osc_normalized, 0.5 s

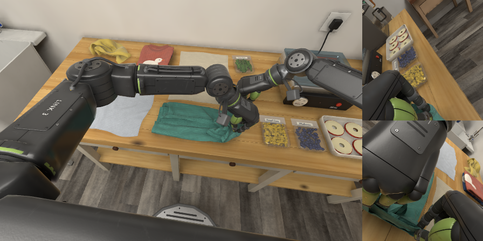R 531 -156 930, 0 0 -100, 8 100 0, 0, tips 14 42 124, 16 56 125, 6 45 63, -10 43 56, -22 42 51. L 422 -143 930, -1 -1 -100, -2 100 -1, 0, tips 15 -37 125, 17 -50 125, 6 -45 63, -11 -43 56, -22 -42 51. Base. Head 8 56. Camera 107 9 1427, 54 8 -83, 14 -99 0

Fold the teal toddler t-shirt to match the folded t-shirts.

[0.016, 0.210, 0.196, 0.000, 0.000, 0.000, 1.00, 0.000, 0.000, 0.000, 0.000, 0.000, 0.000, 0.000, 0.000, 0.000, 0.000, 0.000, 0.000, 0.000, 0.000, 0.000, 0.008, 0.210, 0.197, 0.000, 0.000, 0.000, 1.00, 0.000, 0.000, 0.000, 0.000, 0.000, 0.000, 0.000, 0.000, 0.000, 0.000, 0.000, 0.000, 0.000, 0.000, 0.000, 0.000, 0.000, 0.000, 0.000, 0.000]
